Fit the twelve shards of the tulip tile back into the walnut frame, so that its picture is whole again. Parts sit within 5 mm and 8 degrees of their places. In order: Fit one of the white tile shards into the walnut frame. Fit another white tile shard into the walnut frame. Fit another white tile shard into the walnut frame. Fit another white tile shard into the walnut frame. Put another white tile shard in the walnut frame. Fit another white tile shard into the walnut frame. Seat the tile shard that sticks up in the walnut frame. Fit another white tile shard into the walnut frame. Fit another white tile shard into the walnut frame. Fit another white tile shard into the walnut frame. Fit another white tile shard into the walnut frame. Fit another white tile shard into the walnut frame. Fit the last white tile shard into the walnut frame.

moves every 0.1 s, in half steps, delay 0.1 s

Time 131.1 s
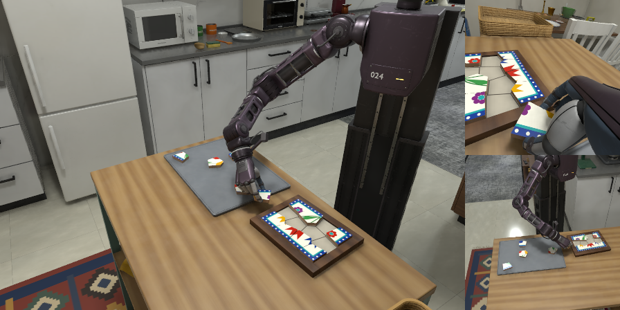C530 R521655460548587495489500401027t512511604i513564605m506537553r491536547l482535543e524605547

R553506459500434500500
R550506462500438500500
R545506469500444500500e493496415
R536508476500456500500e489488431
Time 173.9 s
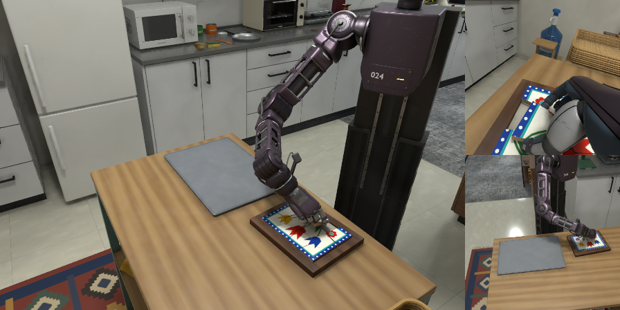C530 R557656437542586529557500418030t512510604i512567606m506538553r492535547l482535543e528607508

R525508497500482500500e510492461
R508504501e507496477
hold
hold
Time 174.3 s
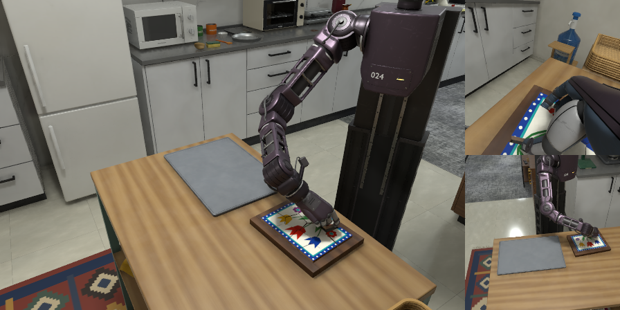C530 R561657436539586532563500422030t512510604i512567606m506538553r492535547l482535543e528606505

hold
hold
R499502502
R501502503
R501500503
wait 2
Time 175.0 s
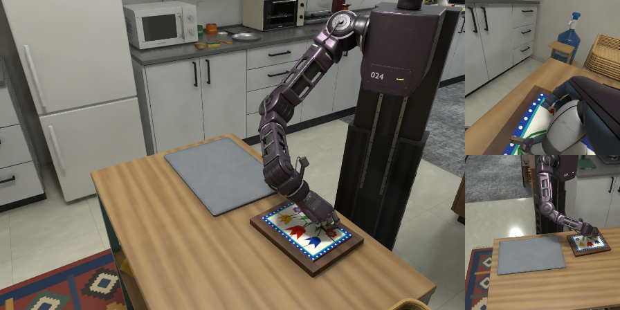C530 R561657436539586532563500422030t512510604i512567606m506538553r492535547l482535543e528606505

hold
R501508503497502501500
R501512503
R501512503497502501500
R499510502498502499500
